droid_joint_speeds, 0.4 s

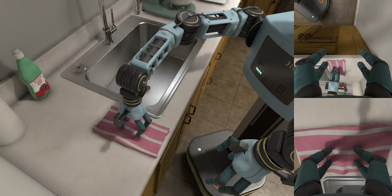R joints 96 5 -98 49 -80 83 -92, 602 -30 187, 7 6 -100, 71 -70 0, 50, tips 19 -33 131, 19 33 131, -19 36 131, -19 -37 131. L joints 132 71 -112 124 -72 78 97, 426 217 296, 25 -24 -94, 71 71 1, 77, tips 18 46 132, 19 -46 131, -19 -47 131, -19 46 131. Torso joints 638. Camera 652 325 775, -18 -61 -77, -96 29 0

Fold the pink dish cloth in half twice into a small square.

[0.05, -0.16, 0.02, -0.27, 0.03, 0.13, -0.10, 0.55, 0.000, 0.000, 0.000, 0.000, 0.000, 0.000, 0.000, -0.005, 0.001, 0.000, 0.004, 0.000, 0.01, 0.01, 0.00, 0.01, 0.00, 0.00, 0.00, 0.31, 0.000, 0.000, 0.000, 0.000, 0.000, 0.000, 0.000, 0.000, 0.000, 0.000, 0.000, 0.000, 0.000]
